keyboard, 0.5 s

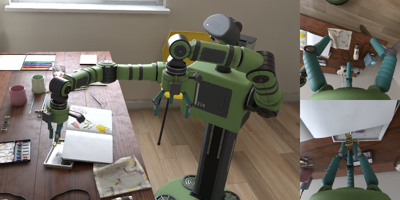R -319 808 1113, -14 99 0, 45 6 -89, 20. L 113 575 968, 0 100 0, 84 0 -54, 102. Camera 874, 4 48 88, 100 -7 0

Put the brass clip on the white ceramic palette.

R> x20 L> a38 f42 w57 i6 e7 j11 x39
